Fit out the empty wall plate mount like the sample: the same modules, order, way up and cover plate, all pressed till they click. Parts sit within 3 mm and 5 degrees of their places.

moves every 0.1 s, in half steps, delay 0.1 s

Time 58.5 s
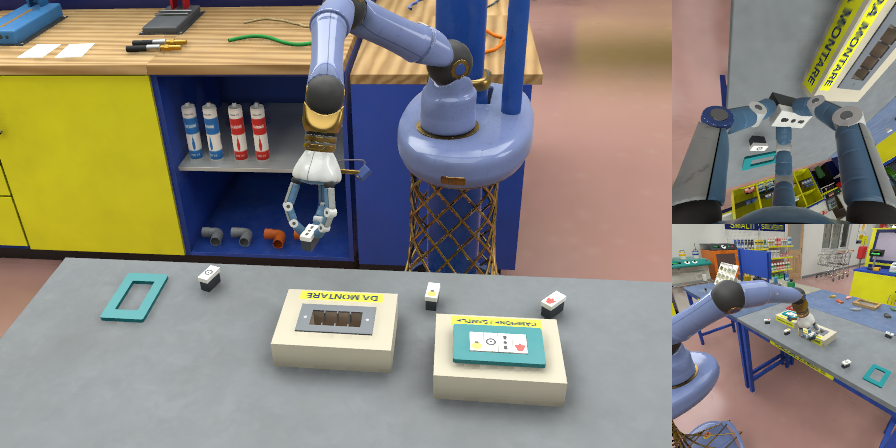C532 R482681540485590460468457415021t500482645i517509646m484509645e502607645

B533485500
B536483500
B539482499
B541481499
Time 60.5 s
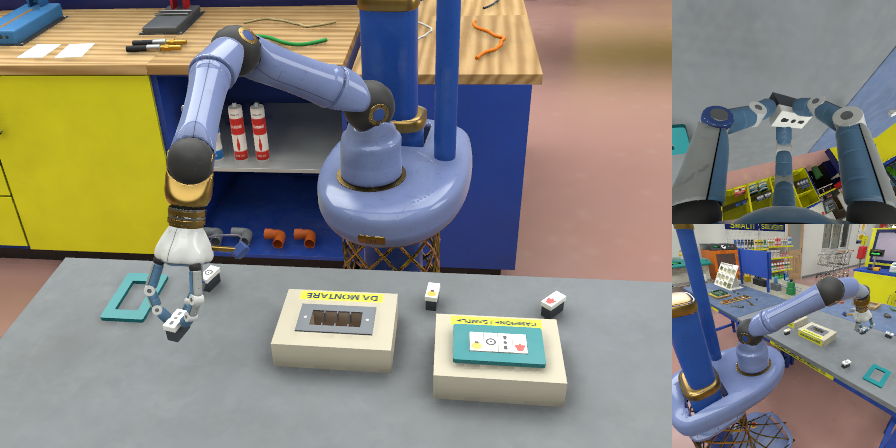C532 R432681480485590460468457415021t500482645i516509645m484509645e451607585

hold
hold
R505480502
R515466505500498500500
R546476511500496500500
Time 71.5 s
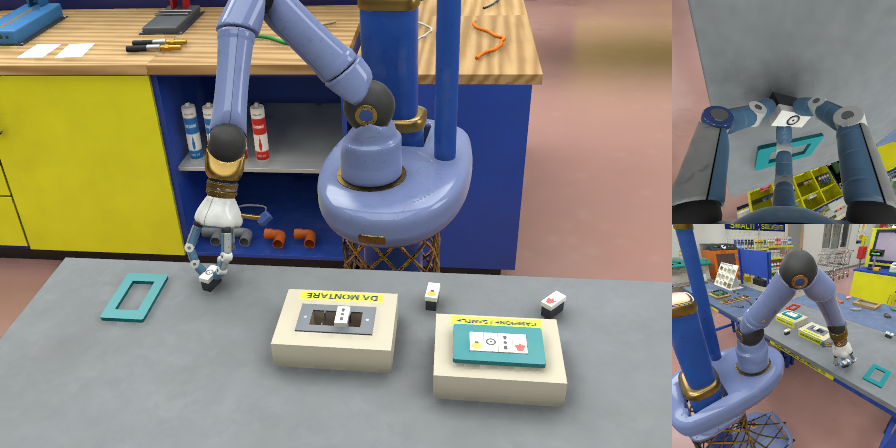C532 R433702541482591462460458419022t500482646i517509645m483509646e460587620

Ri486493493
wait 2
R502480499
R505458496e512492528
R522438484500496500500e518488532
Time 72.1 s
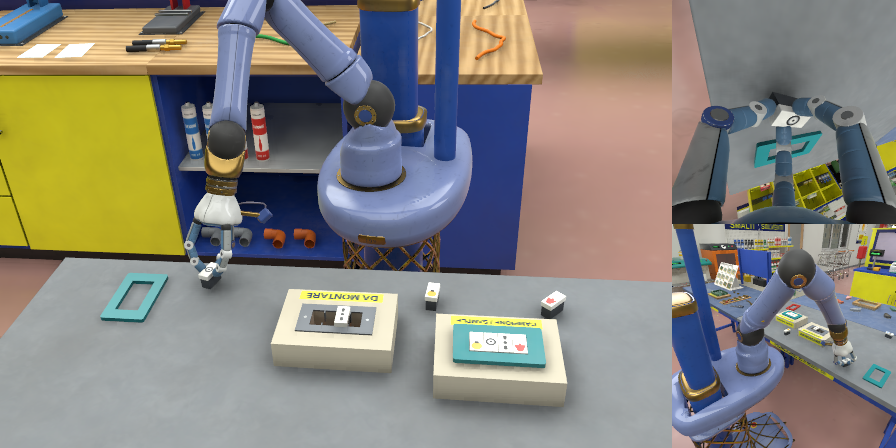C532 R433699541481591462460458419021t500482646i516509645m483509646e461587621

R540428470500490500500e523484525
R558432456500488500500e523484508
R569444447498486501500
R576466442497486499500
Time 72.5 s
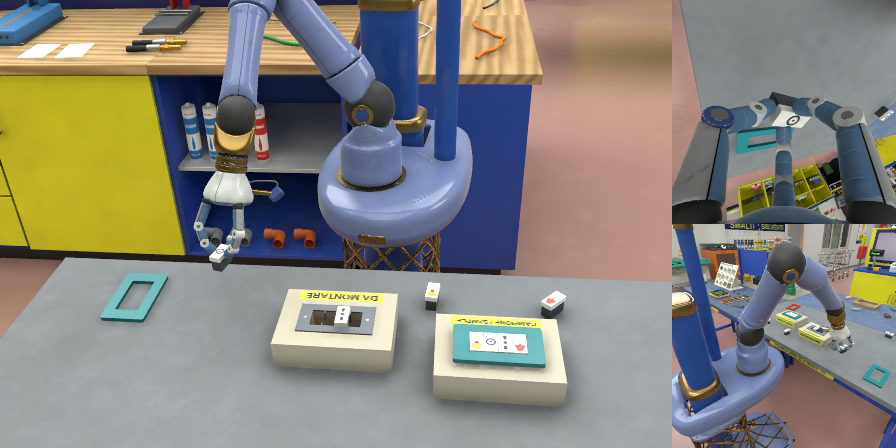C532 R443685533484591461465458416021t500482646i516509645m483509646e466583625

R583484439499486498500
R584494437500488500500m515493492
R584498437498488501500e511496443
R585498438497488499500
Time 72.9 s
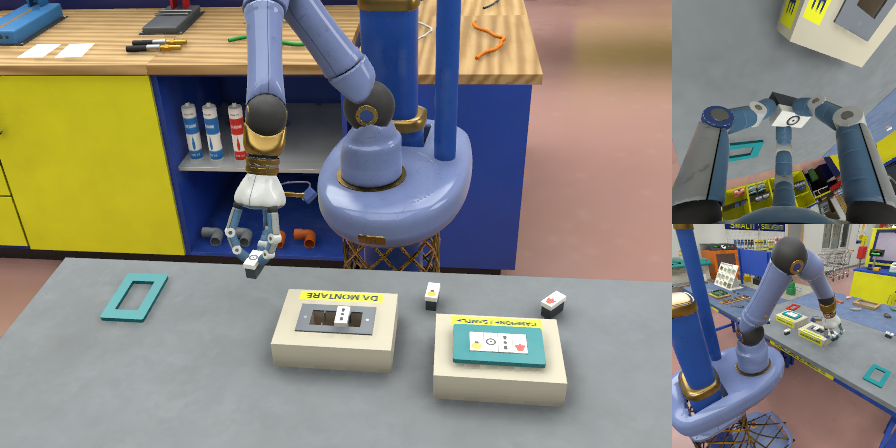C532 R461681520487590460474457413021t500482646i517509645m484509645e471580615

R583500439497488499500
R585500438497486499500
R583502439497486499500
R572508448498490501500e506512443
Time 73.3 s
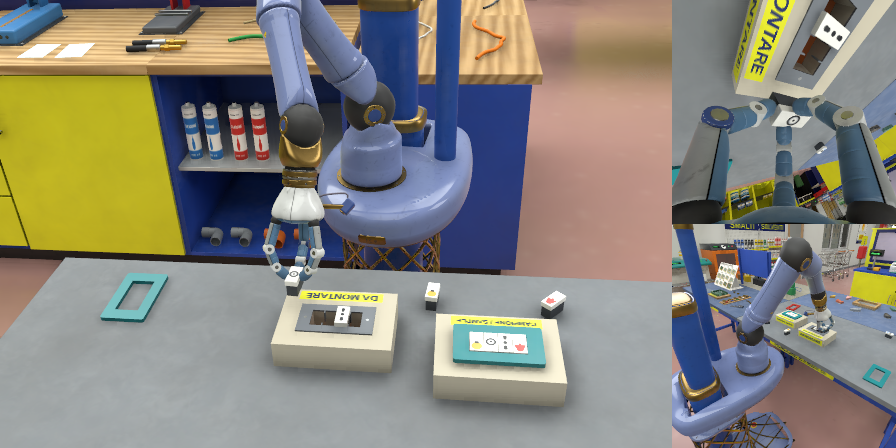C532 R480681506491590457482456412021t500482646i517509645m484509645e473580602

R559512456498492501500
R541514470497494499500
R525516483497496499500
R512510493
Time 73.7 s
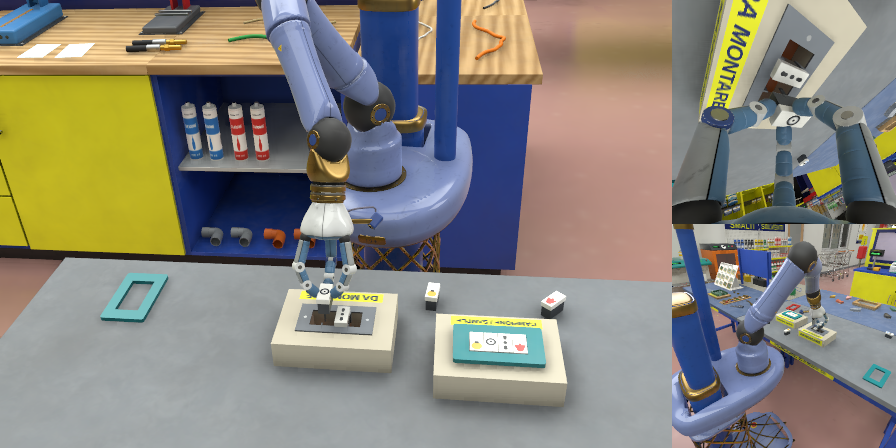C532 R491684498494590456487456411021t500482646i517509645m484509645e474583591

hold
hold
hold
hold
R498504501
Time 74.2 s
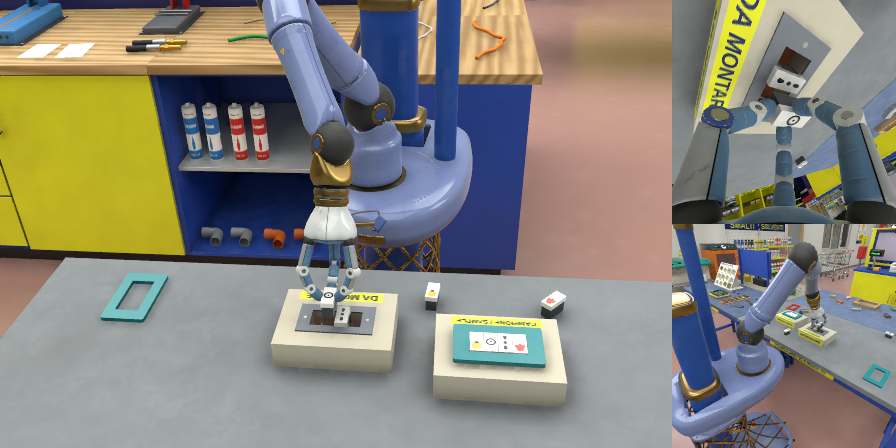C532 R492685497494589456487455412021t500482646i517509645m484509645e475584589

R498508501
R498510501i486494493m515494493
R500512500
R500512500
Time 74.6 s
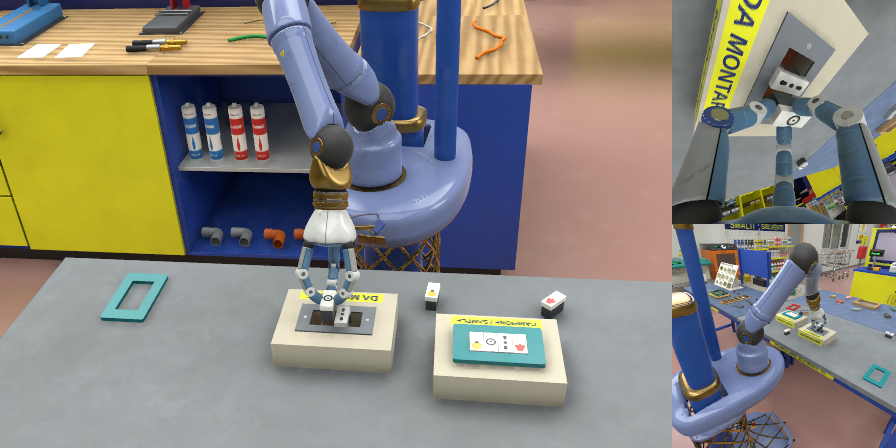C532 R492687497494589456487455412021t500482646i517509645m484510645e475584589

R500510500
R500510500
R500510500
R500510500
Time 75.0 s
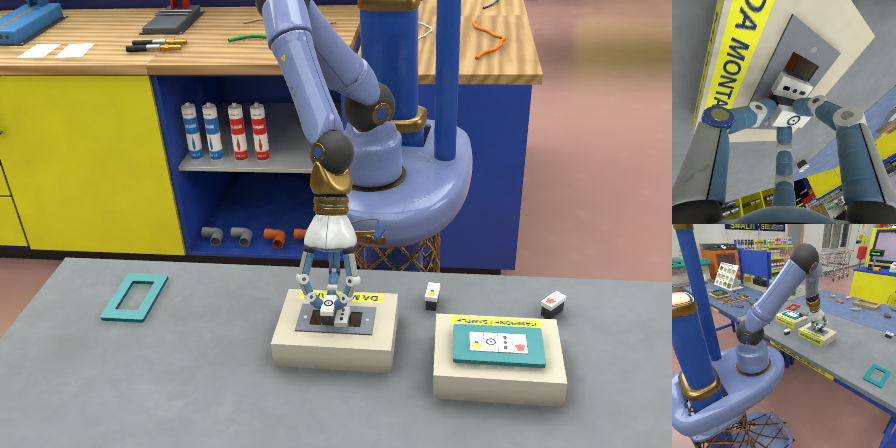C532 R492690497494589456487455412021t500483645i517509645m484510646e475585587

R500508500
hold
R500500500
hold
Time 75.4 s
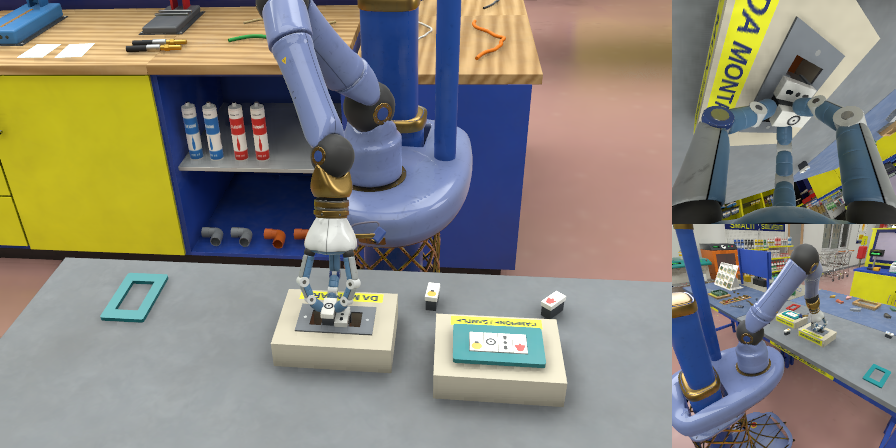C532 R492691497494589456487455412021t500483645i517509645m484510646e475585586

Rt500508496i487495494m513494494
Rt500503499i495498498m506498498
Rt500499500i501500500m499500500
Ri501500500m499501500
